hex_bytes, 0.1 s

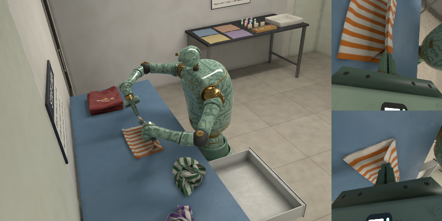R -304 1074 1772, 32 90 -31, 92 -22 31, 3. L -180 1071 1474, 0 74 67, 91 -27 30, 2. Base. Camera 1986, -5 51 86, 100 9 0

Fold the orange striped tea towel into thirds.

80A78D8337D280D818F197E078E81E7F37DD7EEFFF800800800
